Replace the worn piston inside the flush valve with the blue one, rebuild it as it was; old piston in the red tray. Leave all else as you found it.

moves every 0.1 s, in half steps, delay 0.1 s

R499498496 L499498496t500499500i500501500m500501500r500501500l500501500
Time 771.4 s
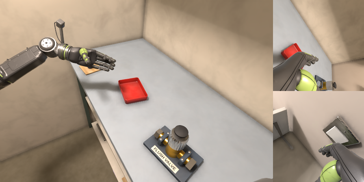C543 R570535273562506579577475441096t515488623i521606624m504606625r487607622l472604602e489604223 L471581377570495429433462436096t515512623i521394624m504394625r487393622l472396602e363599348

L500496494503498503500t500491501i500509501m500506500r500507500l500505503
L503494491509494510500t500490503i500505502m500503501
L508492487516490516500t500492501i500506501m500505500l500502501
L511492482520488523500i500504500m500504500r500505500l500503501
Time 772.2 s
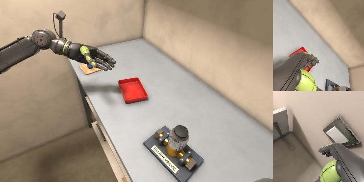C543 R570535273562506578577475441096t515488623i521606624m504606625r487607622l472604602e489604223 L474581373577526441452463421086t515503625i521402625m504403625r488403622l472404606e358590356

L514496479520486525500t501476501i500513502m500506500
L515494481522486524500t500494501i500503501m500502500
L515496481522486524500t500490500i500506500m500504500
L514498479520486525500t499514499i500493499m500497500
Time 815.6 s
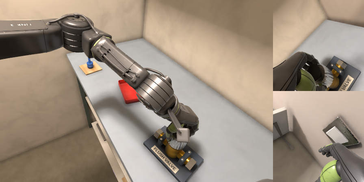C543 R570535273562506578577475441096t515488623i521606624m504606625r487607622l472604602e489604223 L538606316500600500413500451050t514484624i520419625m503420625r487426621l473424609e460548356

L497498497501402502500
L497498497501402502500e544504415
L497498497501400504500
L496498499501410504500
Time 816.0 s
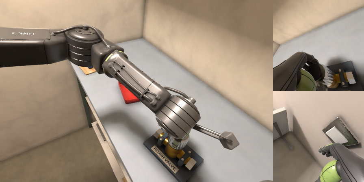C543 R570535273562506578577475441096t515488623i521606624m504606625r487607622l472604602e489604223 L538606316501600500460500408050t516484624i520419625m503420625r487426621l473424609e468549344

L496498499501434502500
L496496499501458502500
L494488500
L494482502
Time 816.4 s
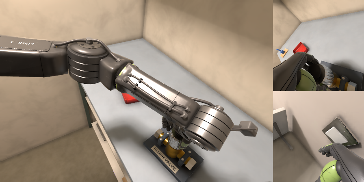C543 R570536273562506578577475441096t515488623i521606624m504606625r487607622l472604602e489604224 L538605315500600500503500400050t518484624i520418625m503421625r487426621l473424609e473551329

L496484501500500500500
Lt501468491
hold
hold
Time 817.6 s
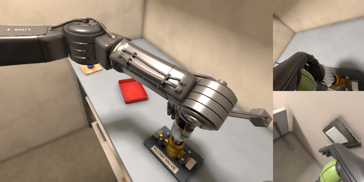C543 R570536273562506579577475441096t515488623i521606624m504606625r487607622l472604602e489604224 L538590315500600500478500403050t516485624i520419625m503421625r487426621l473424609e471542336

L500464508500538500500
L503484516500536500500
L506504525499536498500
L508520531499536498500
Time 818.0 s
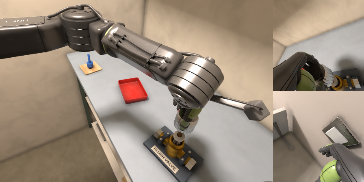C543 R570536273562506579577475441096t515488623i521606624m504606625r487607622l472604602e489604223 L539585318500600501451501413050t516485624i520419625m503421625r487426621l473424609e468538344

L510528532500536500500e478508538
L511528534500536500500
L511528534499536498500
L510530532499536498500
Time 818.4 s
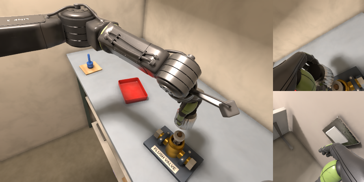C543 R570536273562506579577475441096t515488623i521606624m504606625r487607622l472604602e489604223 L542592325500600501429500430050t516484624i520419625m503421625r487426621l473424609e463540353

L510530532499536498500
L511530534500536500500t500468492i500522497
L511530534500536500500
L511528534499536498500
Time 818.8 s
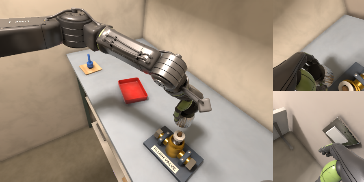C543 R570536273562506579577475441096t515488623i521606624m504606625r487607622l472604602e489604223 L545600333499600500410500455050t514485624i521419626m503420625r487426621l473424609e457545362

L510530532499536498500
L510530532499536498500e485514513
L510532531499536498500t504468491e492516507
L508530527499536498500e491516505
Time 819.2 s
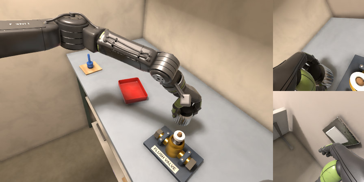C543 R570535273562506579577475441096t515488623i521606624m504606625r487607622l472604602e489604223 L548608341500600500402500482050t513485624i521419626m504420625r487426621l473424609e453549365

L507534521499536498500
L503536518502536499500
L501540510502536499500
L499542503500534500500
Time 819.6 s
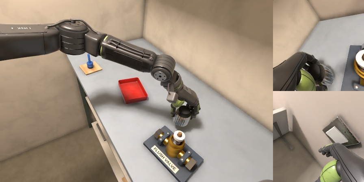C543 R570536273562507578577475441096t515488623i521606624m504606625r487607622l472604602e489604223 L549616344499600500400499506050t514484624i521419626m504420625r487426621l473424609e452553365

L497534499499528498500
L497522497501520497500
L497512499502512499500
L497504499500508500500
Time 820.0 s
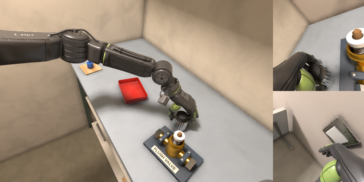C543 R570536273562507578577475441096t515488623i521606624m504606625r487607622l472604602e489604223 L549623344500600500403500524050t514484624i521419626m504420625r487426621l473424609e453559362

L497498499t504468492
hold
hold
hold
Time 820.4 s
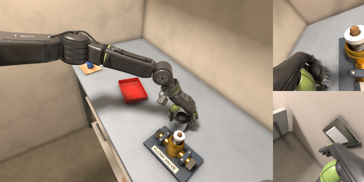C543 R570536273562506579577475441096t515488623i521606624m504606625r487607622l472604602e489604223 L549624344500600500404500527050t515485624i521419626m504420625r487426621l473424609e453560361

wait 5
L500498500
L500500500
L497500499
L496500499
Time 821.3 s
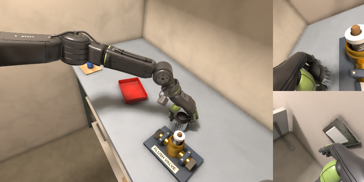C543 R570536273562506578577475441096t515488623i521606624m504606625r487607622l472604602e489604223 L550624344500600500404500527050t515485624i521419626m504420625r487426621l473424609e453560361

L496500499
L497500499
L497500499
L497496499
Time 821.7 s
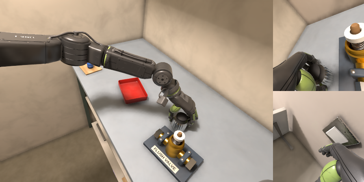C543 R570535273562506579577475441096t515488623i521606624m504606625r487607622l472604602e489604223 L550625344500600500404500527050t515485624i521419626m504420625r487426621l473424609e453561361

hold
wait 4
Lt503475495i499516498m501508499
L497498499500498500500t501491499i500506500m500503500
Lt500501500i500499500m500499500r500499500l500499500
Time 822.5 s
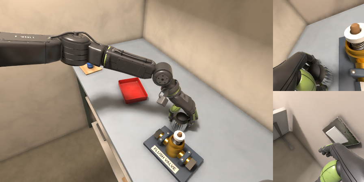C543 R570536273562506578577475441096t515488623i521606624m504606625r487607622l472604602e489604223 L550625344500600500404500527050t516485624i521419626m504420625r487426621l473424609e453561361

L497496499502502499500t500503500i500497500m500497500r500496500l500496500
L497486499t500504500i500495500m500495500r500494500l500494500
L497472499500500500500t500514499i500486499m500487499r500485500l500487499
L497448499t500512500i500490500m500491500r500486500
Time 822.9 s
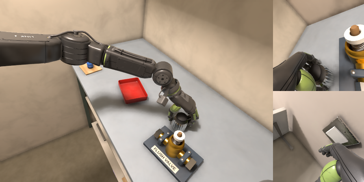C543 R570536273562506578577475441096t515488623i521606624m504606625r487607622l472604602e489604223 L550622344500600500404500527063t515491624i521412626m504414625r487419621l472417609e453559362

L495428497498498501500t500507500i500497500m500495500
L489422493495490497500l501497500
L484426488490478495500t500498500
L479450486485472492500e472476532
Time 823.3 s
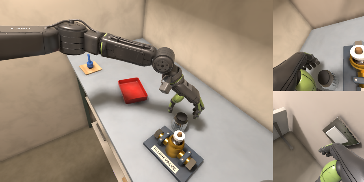C543 R570536273562506579577475441096t515488623i521606624m504606625r487607622l472604602e489604223 L549609343502600498402502521075t515499624i521408626m504409625r487409621l473409608e451554366

L476476483483470493500l499498499
L476490483481468493500
L476494483481466493500
L475496481482466491500l500501501
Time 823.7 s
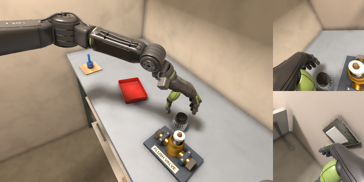C543 R570536273562506579577475442096t515488623i521606624m504606625r487607622l472604602e489604223 L543604339511598485401510493074t515497624i521409626m504409625r487409621l472407608e443552373

L477494480482468491500l501502501
L478494482483468493500l501501501
L476494483483466493500l500499500
L475496481483466493500
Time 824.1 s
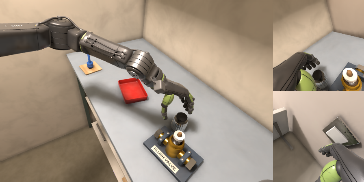C543 R570535273562506579577475442096t515488623i521606624m504606625r487607622l472604602e489604223 L539603335522595477407514468074t515497624i521409626m504409625r487409621l473408608e438557375

L475496481483468493500
L477496480483468493500
L477496480482468491500
L477496480482468491500e494526494
